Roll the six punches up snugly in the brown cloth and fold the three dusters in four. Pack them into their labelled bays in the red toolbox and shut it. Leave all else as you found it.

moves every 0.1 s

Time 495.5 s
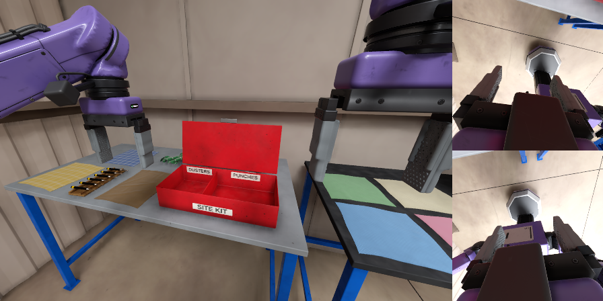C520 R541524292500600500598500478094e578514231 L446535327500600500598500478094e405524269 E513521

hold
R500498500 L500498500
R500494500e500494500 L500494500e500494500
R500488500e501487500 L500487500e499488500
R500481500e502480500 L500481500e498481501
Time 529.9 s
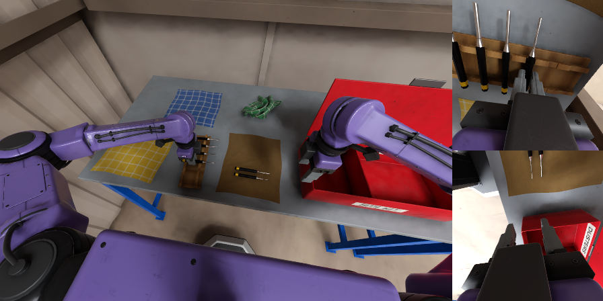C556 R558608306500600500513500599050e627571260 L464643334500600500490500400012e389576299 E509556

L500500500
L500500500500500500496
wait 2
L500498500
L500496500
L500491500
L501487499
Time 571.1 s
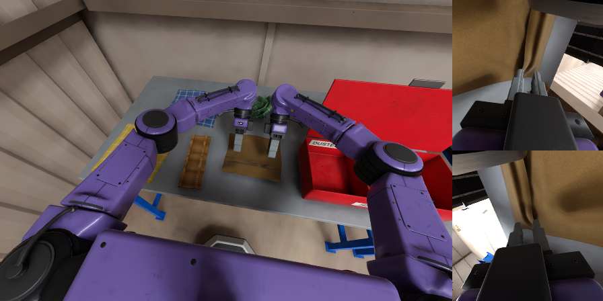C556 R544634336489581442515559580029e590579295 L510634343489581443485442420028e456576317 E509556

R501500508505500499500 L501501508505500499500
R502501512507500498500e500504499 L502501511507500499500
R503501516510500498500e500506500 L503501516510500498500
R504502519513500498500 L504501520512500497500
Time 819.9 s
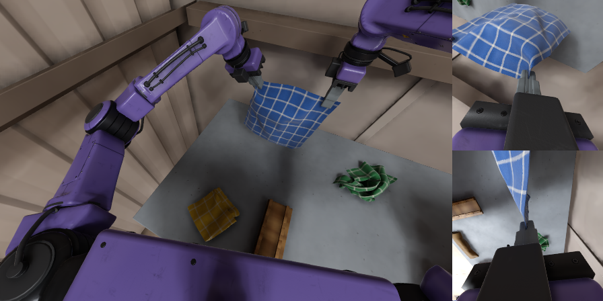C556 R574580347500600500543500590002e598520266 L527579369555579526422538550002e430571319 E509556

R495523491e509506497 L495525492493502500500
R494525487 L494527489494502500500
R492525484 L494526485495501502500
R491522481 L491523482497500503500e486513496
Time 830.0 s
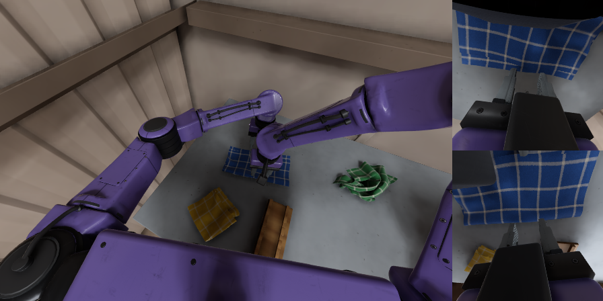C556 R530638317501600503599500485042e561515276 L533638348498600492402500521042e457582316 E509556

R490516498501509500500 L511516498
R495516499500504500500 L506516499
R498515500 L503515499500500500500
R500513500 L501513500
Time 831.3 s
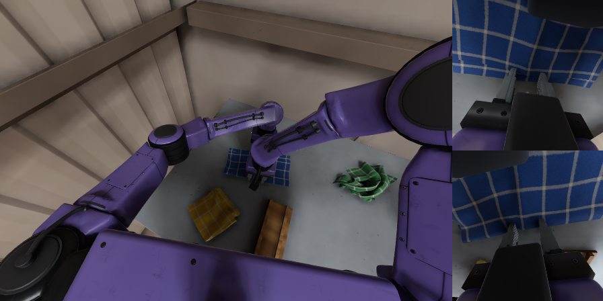C556 R529648317501600503598500479042e554520281 L535648347499600492402500521042e461586314 E509556

hold
R500500500500500500497
R500500500500500500497 L500501500500500500497
R501501500500500500497
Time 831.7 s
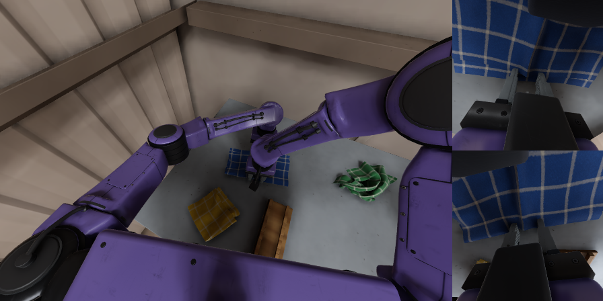C556 R529648317501600504598500479035e554520281 L535648347499600492402500521037e461586314 E509556

R500501500500500500497 L500501500500500500497
R500500500500500500497
R500500500500500500497 L500501500500500501497
R500501500500500500497
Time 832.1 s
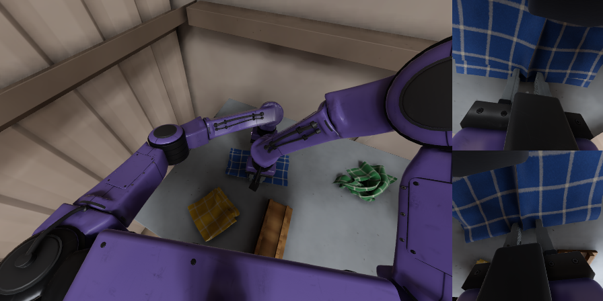C556 R529648317501600504598500479029e554520281 L535648347498600492402500521031e461586314 E509556

R500501500500500500497 L500501500500500500497
R500500500500500500497
R500500500500500500497 L499501500500500500497
R500501500500500500497
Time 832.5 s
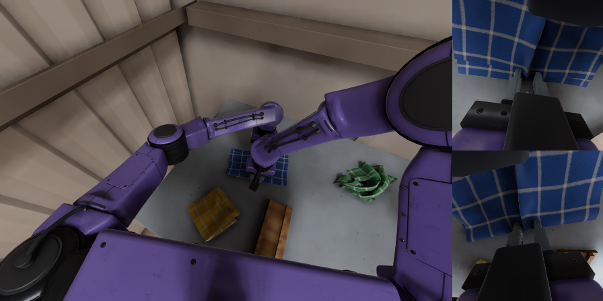C556 R529648317501600504598500479025e553520281 L535648347499600492402500521025e461586314 E509556

R500501500500500500497 L500501500500500500497
R501500500500500500497
R500500500499500500497 L500501500499500500497
R500501501499500500497
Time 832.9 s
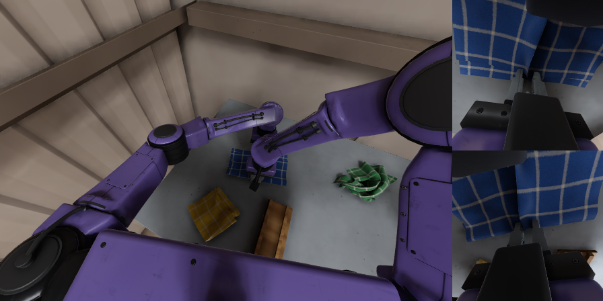C556 R529648317501600504598500479018e554520281 L535648347499600492402500521020e461586315 E509556

R500501501500500500497 L500501500500500501497
hold
R500501500500500500497 L500501500500500500497
hold
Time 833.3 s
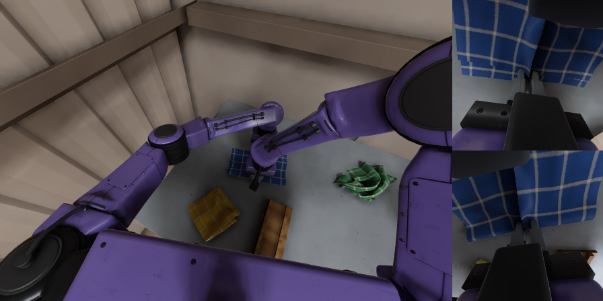C556 R529648317501600504598500479015e553520281 L535648347498600492402500521014e461586315 E509556

R500501500500500500497 L500502500500500500497
hold
R500501500500500500497 L499501500500500500497
hold
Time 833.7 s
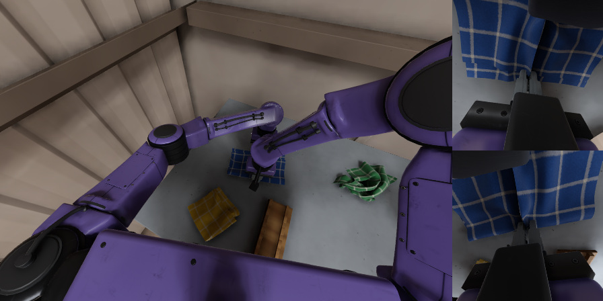C556 R529648317501600504598500479010e553520281 L535648347499600492402500521007e461586315 E509556

R500501500500500500497 L500501501500500500497
hold
R500501500500500500497
hold
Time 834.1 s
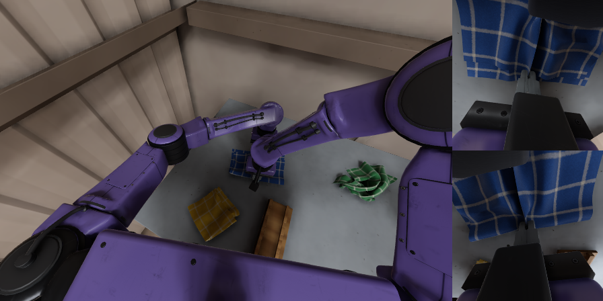C556 R529648317501600504598500479004e553520281 L535648347499600492402500521003e461586315 E509556

hold
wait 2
R500500500499500500504 L500501501500500500497
hold
R500499500 L500500500
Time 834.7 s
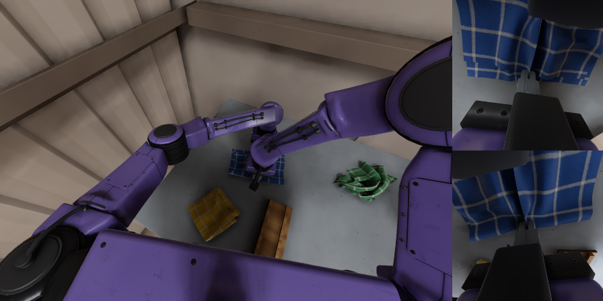C556 R529648317501600504598500479004e553520281 L535648347499600492402500521003e461586315 E509556

R500498500 L500498500500500500504e500502500
R501495500 L500496500e501502500
R501492499 L501492500
R504486499 L504485499
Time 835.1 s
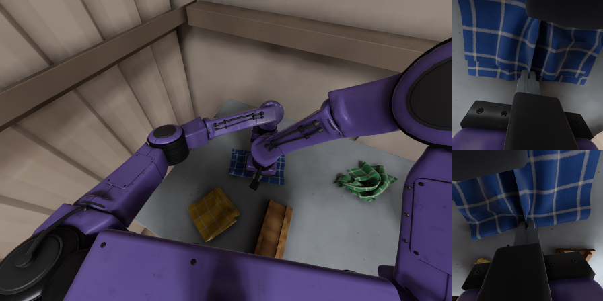C556 R529646317501600503598500479004e554519280 L535646347499600492402500521003e461586314 E509556

R507481498 L507480498
R509478498 L509478498
R509479497e517488487 L509479498
R508482498 L508481498
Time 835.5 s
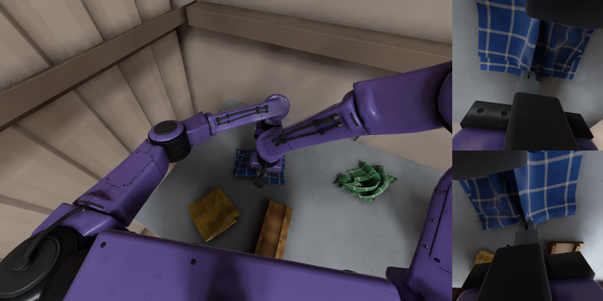C556 R532639317501600504598500479004e559515276 L538639347499600492402500521003e463582314 E509556

R506485499 L507485498
R505490499 L504489499
R503493499 L503493500
hold
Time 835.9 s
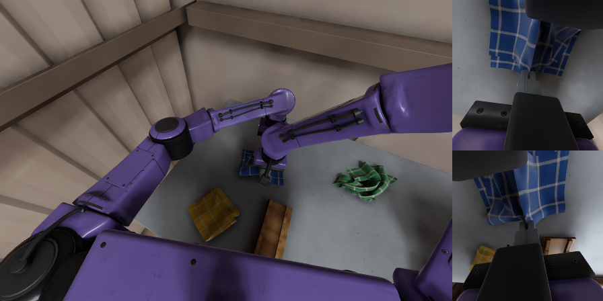C556 R534634316501600504598500479004e562512273 L540635346499600492402500521003e465579314 E509556

hold
R500500500
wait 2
R501498500 L500498500
R501495499 L501495499
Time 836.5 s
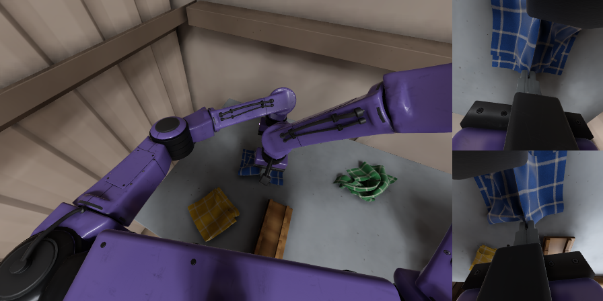C556 R534634316501600503598500479004e563512272 L540634346499600492402500521003e465579314 E509556

R503490499 L503490499
R504486499 L505486498e507495499
R506480499 L506480498e507493498
R508476498 L507476498
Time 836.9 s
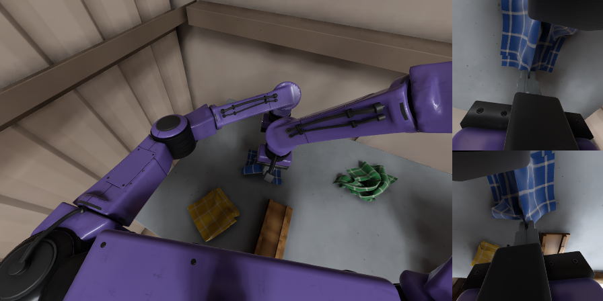C556 R536628316501600504598500479004e565510269 L542628346499600492402500521003e467577314 E509556

R509472498 L508473499
R509472497 L509472498
R509472497 L509471498
R508473498 L508472498
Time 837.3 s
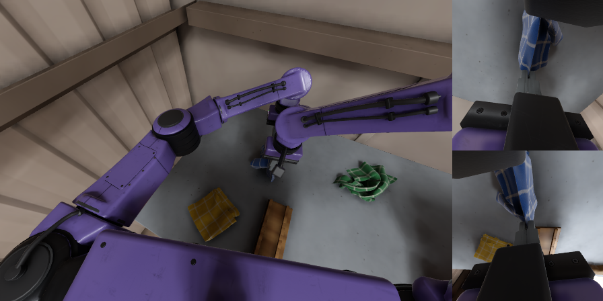C556 R539619315501600504598500479004e571506261 L545619345499600492402500521003e471571312 E509556

R507476499 L507476498
R505481499e511497487 L506481498
R504487499 L504487499
R503492499 L502492500
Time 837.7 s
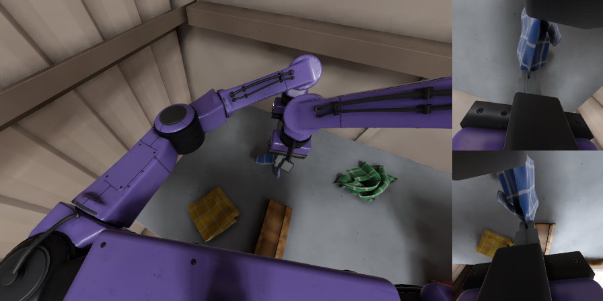C556 R541611314501600503598500479004e575504256 L547611345499600492402500521003e474566311 E509556

R501496500 L501496500
hold
hold
R500500500 L500500500
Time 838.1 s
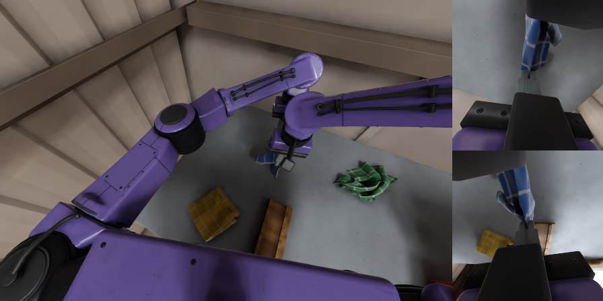C556 R541610314501600503598500479004e575504256 L547610344499600492402500521003e474566310 E509556

hold
hold
hold
hold
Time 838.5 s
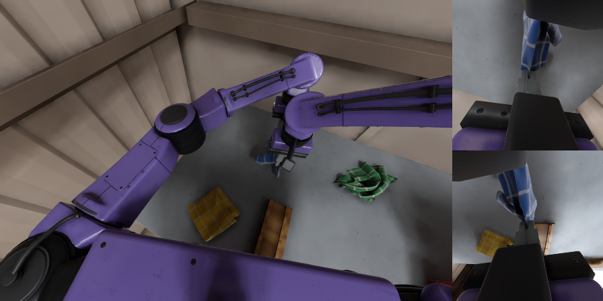C556 R541610314501600503598500479004e575504256 L547610344499600492402500521003e474566310 E509556

hold
hold
hold
hold
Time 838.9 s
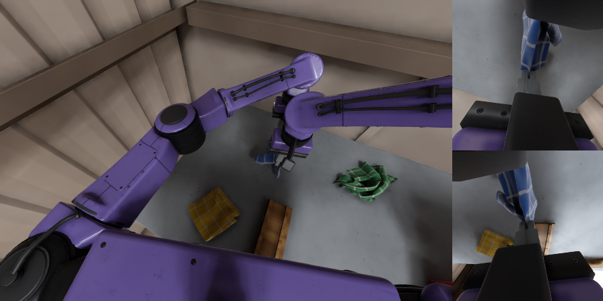C556 R541610314501600503598500479004e575504256 L548610344499600492402500521003e474566310 E509556

hold
hold
hold
hold
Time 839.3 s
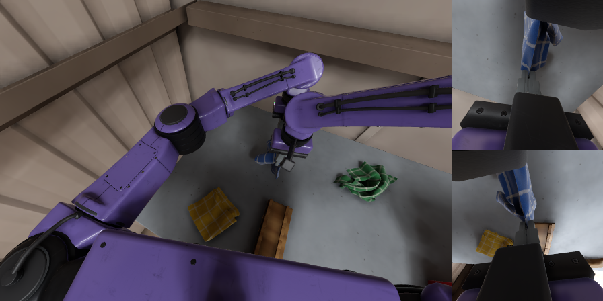C556 R541610314501600503598500479004e575504256 L548610344499600492402500521003e474566310 E509556

hold
hold
hold
R497499500 L497500500
R493499501 L493499501
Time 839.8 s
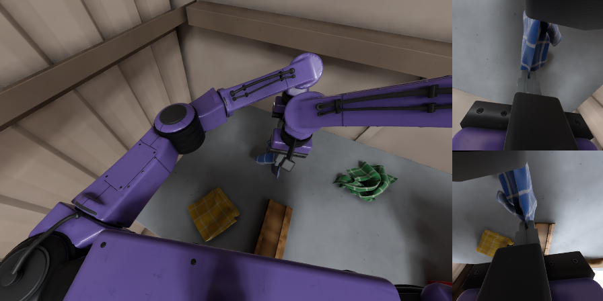C556 R541610315501600503598500479004e575504256 L547610345499600492402500521003e474566310 E509556

R486499503 L486498503e485504508
R479498504 L480498505
R471497506 L472498506
R466497507 L465497507
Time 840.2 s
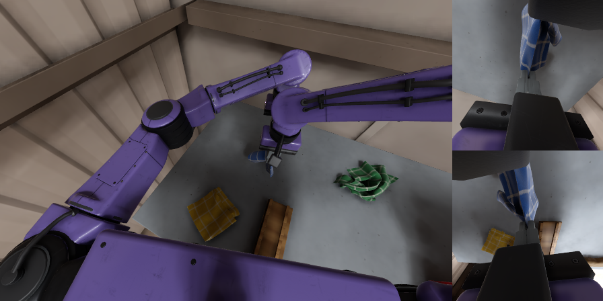C556 R533609316501600503598500479004e571504257 L539609346499600492402500521003e466566314 E509556

R462498508 L461498508
R460499508 L459499509e461503511
R461499508 L462500508499500501500e466505508
R464501507 L465500508e468505505
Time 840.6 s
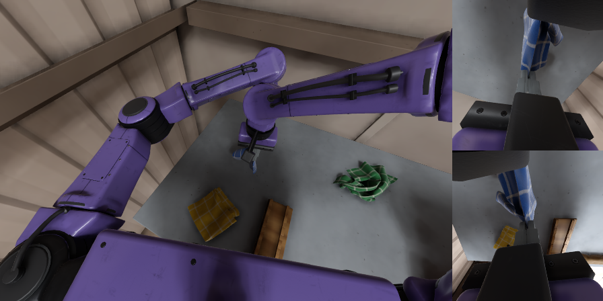C556 R519609319501600503598499479004e561506262 L525609349499600492402501521003e452568318 E509556

R468501507 L468501507
R470502506 L469502507
R470502507e482506512 L469502506
R471504506e482507513 L470504506
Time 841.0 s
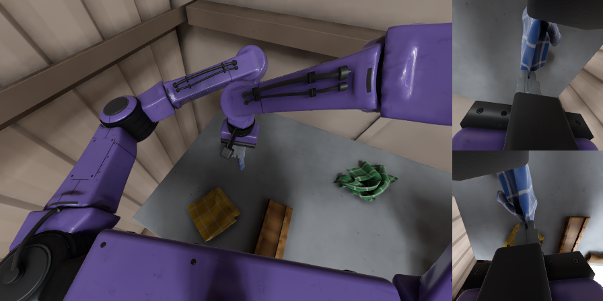C556 R507609322501600503598499479004e553509266 L513610352498600492402500521003e441568319 E509556

R477508505 L477508505
R487512502 L487512503
R501514500501500501500e495504504 L502514500500500501500e502511500
R513514497501500502500e507501502 L513515497
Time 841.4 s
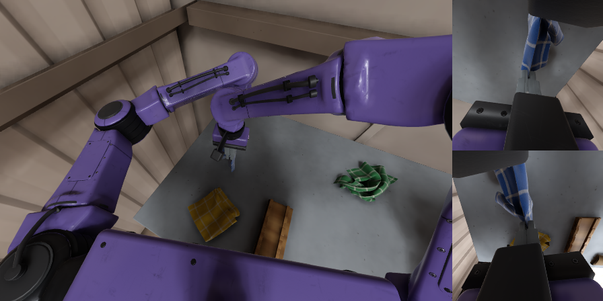C556 R503613322501600503598500479004e549511269 L509613353498600492402500521003e437571319 E509556

R521515496 L521515495501500502500
R523515495500500502500 L523515495501500502500
R524515494500500503500 L524514495501500503500
R525514494501500504500 L525514495501500503500
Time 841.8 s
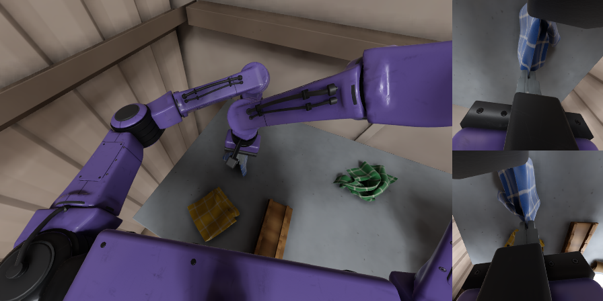C556 R510619321498600504598503479004e554511270 L517619351495600492402497521003e444573319 E509556

R526514494501500504500 L526514494501500504500
R526515494501500504500 L526515494502500504500e531505495
R525517494501500504500 L524517494502500504500e530507494
R523519495501500504500 L523519495502500504500e530509492
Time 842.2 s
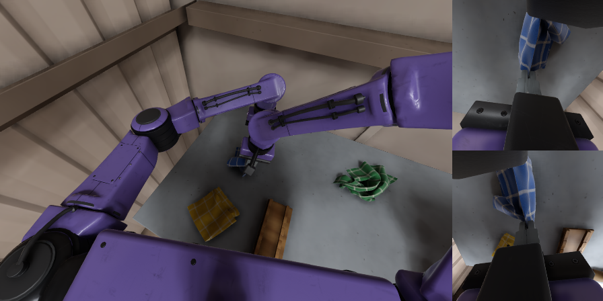C556 R521626319492600506597509479004e561511270 L527626349489599494403491521003e455575318 E509556

R521520495501500504500 L521521496501500504500
R521521495501500504500 L521522496501500504500
R520522495501500504500 L520523496501500504500
R519523496501500504500 L519522495502500504500
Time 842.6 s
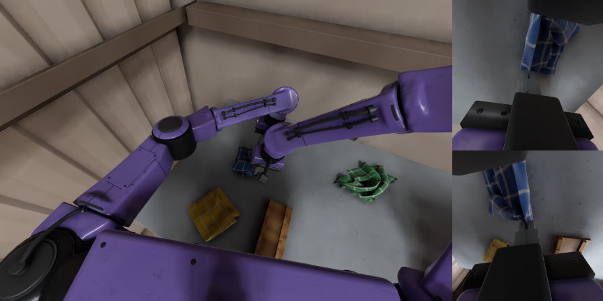C556 R528632317487599506597514480004e568513273 L534633347484599494403486521003e467578313 E509556

R517524496501500504500 L517523496502500504500
R516523497501500504500 L516523497502500504500
R513519497501500504500 L513519498501500503500
R510515498 L510515498501500502500
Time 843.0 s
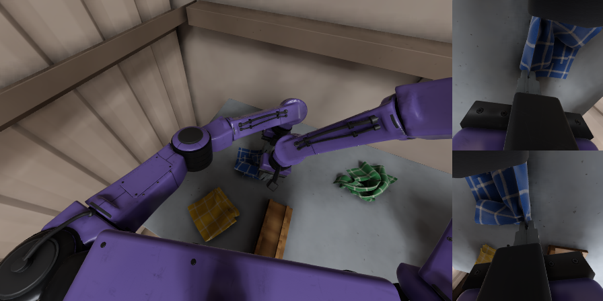C556 R534642316481598508596520480004e573517276 L540642346479598495404480521003e479580307 E509556

R506510498 L506510498501500501500
R503506499 L504506499
R501503500500500500500 L501502500
R500501500
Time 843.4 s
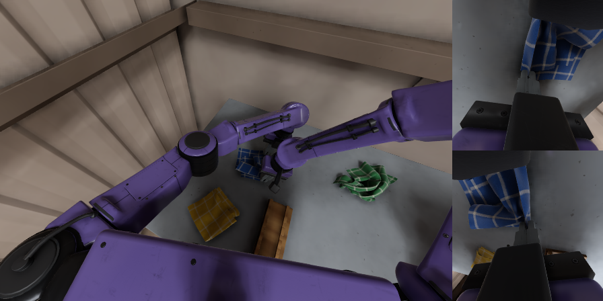C556 R535644316481598508596520480004e574518278 L542644346478598496404479520003e483581304 E509556

hold
hold
R501500499500500500512 L501500500500500499513
R502500499 L501500499499500498500
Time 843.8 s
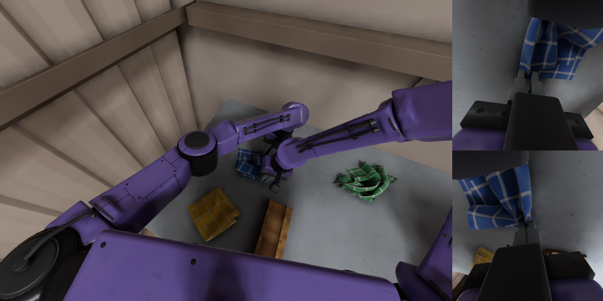C556 R535644316481598508596520480006e574518278 L542644346479598496404480520013e482581304 E509556

R504500499500500499500 L504500499499500495500
R506500499500500498500 L506501498498500493500
R509501498499500495500 L509501498498500490500
R511502498498500493500 L511502498497500489500e486507507
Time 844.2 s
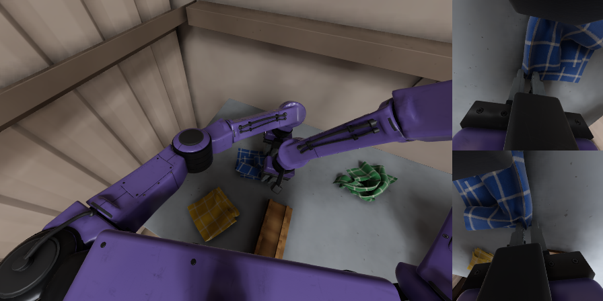C556 R538644315484599507596517480016e573518278 L544644345488599494403490521016e479582307 E509556

R513502497498500490500 L513501497497500488500e487508506
R514501497498500489500 L514501497497500488500e488508504
R513495497498500489500 L512495498499500489500
R510489497498500491500 L509490500500499491500
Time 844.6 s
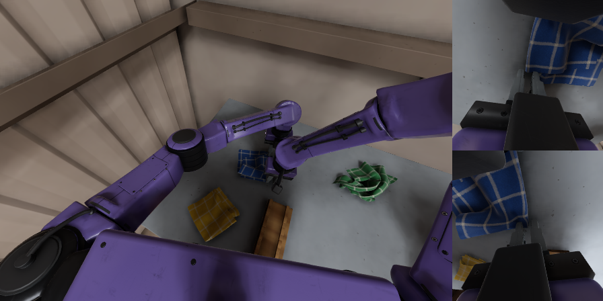C556 R543644314497600505598504479016e565516277 L549644344503600491402504521016e475584309 E509556

R505481497498500494500 L502481503502498495500
R501476497e507488484 L497476505503496499500
R498474497498500500500 L492474507505495502500
R497475498 L491475507504495503500
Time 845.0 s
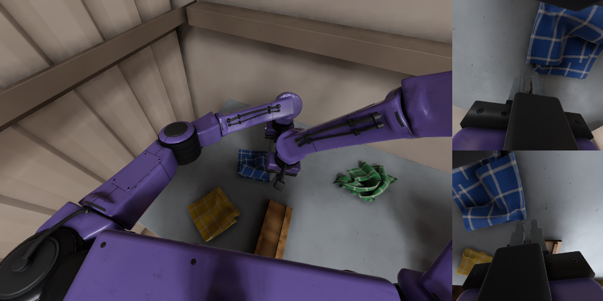C556 R543635313501600503598500479016e566512271 L548635346504600496401505516016e470581312 E509556

R496479498498500501500 L490479507504496503500
R496484499 L491483505503497503500
R497489499498500500500 L493489504502498503500
R498493499 L496493502501499502500
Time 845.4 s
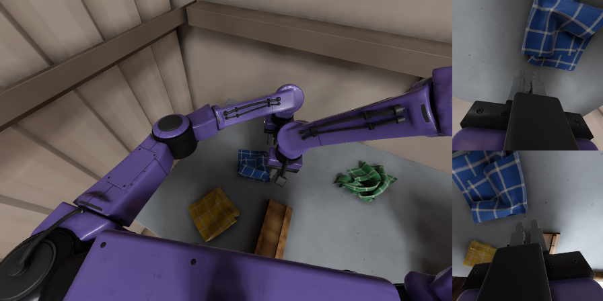C556 R542630313500600501598500479016e569509267 L545630348501600500401501513016e468576313 E509556

L498497501
hold
hold
hold
Re515505503 L500500500
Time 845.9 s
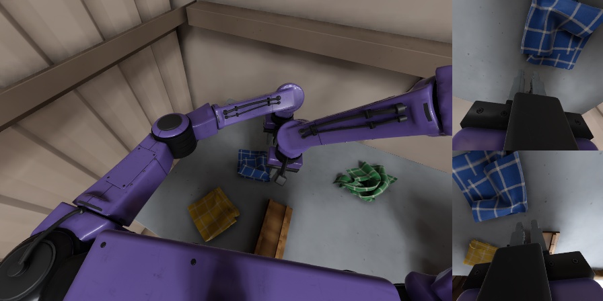C556 R542629312500600500598500479016e569509267 L544629348500600500401500513016e468576313 E509556

Re529510506
R500500500e539515508
Re541518508
R500500500500500500534e541522508
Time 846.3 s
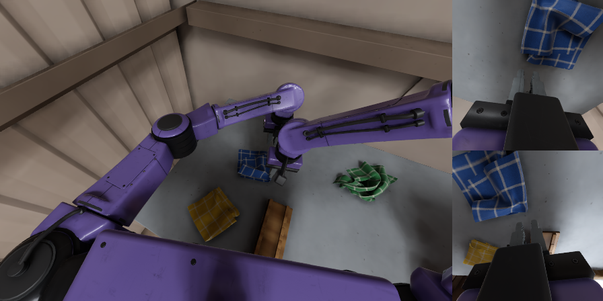C556 R542629312500600500598500479016e581514269 L544629348500600500401500513016e468576313 E509556

R498500501e531519507 L498500499
R496500502501500500500e514510505 L496500499498501501500
R491500505503500500500e496501504 L491501498496502501500e495505501
R486500507506500499500e485496504 L485501496493503501500e492507503
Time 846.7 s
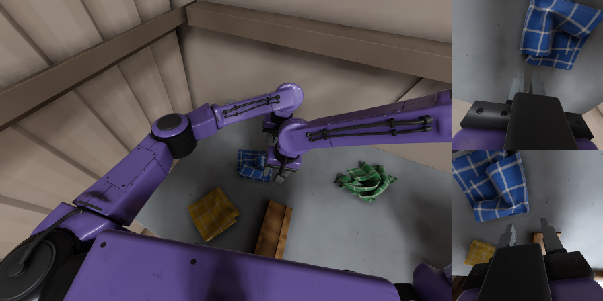C556 R541629313500600501598500479050e588518272 L543629348500600498401500514016e467576314 E509556

R480502511508500498500 L478503493491504502500
R474503514510500498500 L471505491488505502500
R472506515512500497500 L468509488486505503500
R472508515514500497500 L467512486485503503500
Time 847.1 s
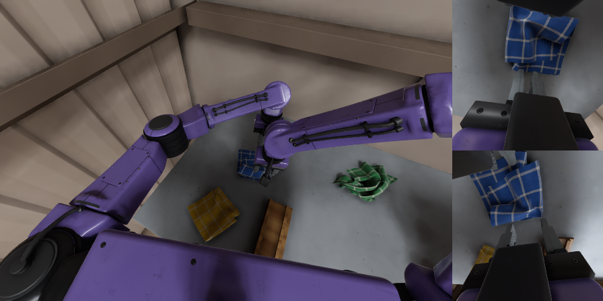C556 R532630318503599513598500479050e576516274 L534631345497599485402500519016e461579316 E509556

R476511513514500497500e449493502 L471515485487502503500
R480514510513500498500e450497501 L475517485489501502500
R485518506511500499500e452500500 L480519486491500502500
R489521503508500499500e455504500 L484519487493500502500
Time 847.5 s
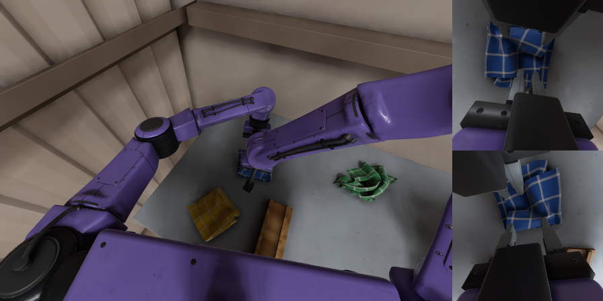C556 R525635322507595529598500479050e558514275 L525637340494595470402500521016e453583317 E509556

R493521500505500499500e469508504 L489517489
R495520498e484511509 L493514491
R498517497e495511511 L496511493
R499515498e499510511 L498510495
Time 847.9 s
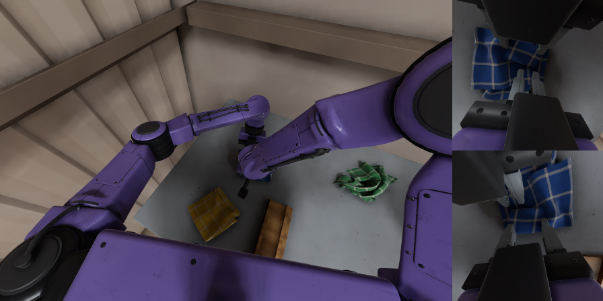C556 R522643322507594533598500479050e549518277 L521643336493594467402500521016e450586317 E509556

R500510499e501508509 L500509497
R500507499e504506507 L500508499
R500503500e507504506 L500506499
R500502500e509504506
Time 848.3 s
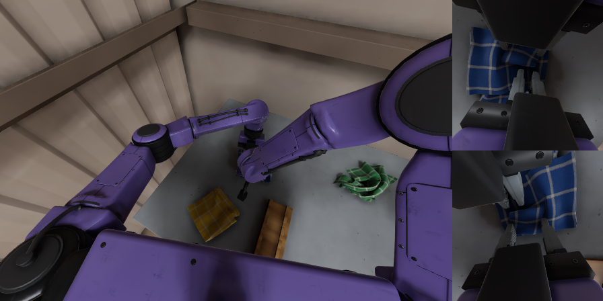C556 R522646321507594533598500479050e551520280 L521646335493594467402500521016e450588317 E509556

Re507503504 L500501500
L500501500
hold
hold
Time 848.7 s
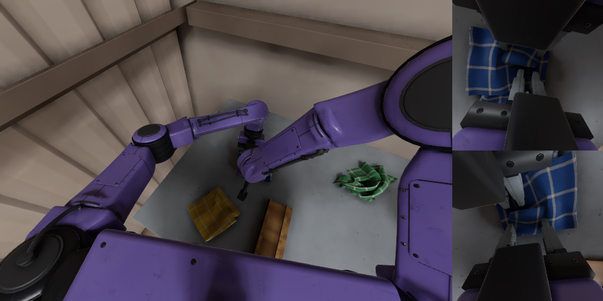C556 R522646321507594533598500479050e552521281 L521646335493594467402500521016e450588317 E509556

hold
L500500501
L499500503
L499500504
L498500506
L498500507
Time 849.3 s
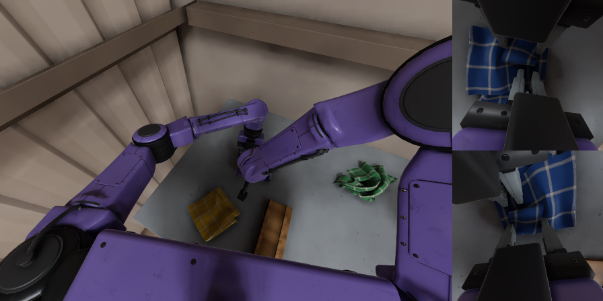C556 R522646321507594533598500479050e552521281 L521646337493594467402500521016e450588317 E509556

L498500509
L498501509e504503499
L498500509
L498501508
